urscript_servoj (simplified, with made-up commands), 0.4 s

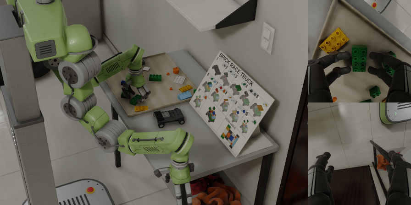R joints 55 -9 52 74 109 160 -28, 311 -529 101, 0 0 -100, 14 99 0, 126, tips 18 -74 147, 18 74 147, -18 74 147, -18 -74 147. L joints -6 -4 14 103 118 151 66, 426 160 23, 0 0 -100, -53 85 0, 37, tips 18 26 131, 18 -27 130, -18 -26 131, -18 26 131. Torso joints 645. Base. Camera -258 -1593 1439, 32 73 -61, 91 -41 0
right: servoj([0.9639, -0.1532, 0.9044, 1.2914, 1.9072, 2.7966, -0.4910])
right: rq_move(0)
right: set_thumb([0.018, -0.074, 0.147])
right: set_index([0.018, 0.074, 0.147])
right: set_middle([-0.018, 0.074, 0.147])
right: set_ring([-0.018, -0.074, 0.147])
left: servoj([-0.1042, -0.0731, 0.2524, 1.8063, 2.0530, 2.6322, 1.1437])
left: rq_move(180)
left: set_thumb([0.018, 0.026, 0.131])
left: set_index([0.018, -0.027, 0.130])
left: set_middle([-0.018, -0.026, 0.131])
left: set_ring([-0.018, 0.026, 0.131])
set_torso([0.645])
set_base([0.000, 0.000, 0.0000])

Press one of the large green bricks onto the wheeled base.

right: servoj([0.9631, -0.1526, 0.9040, 1.2911, 1.9068, 2.7965, -0.4903])
left: servoj([-0.1028, -0.0672, 0.2361, 1.8069, 2.0755, 2.6061, 1.1638])
left: rq_move(198)
left: set_thumb([0.018, 0.024, 0.131])
left: set_index([0.018, -0.023, 0.131])
left: set_middle([-0.018, -0.018, 0.131])
left: set_ring([-0.018, 0.018, 0.131])
set_base([0.000, 0.000, -0.0003])
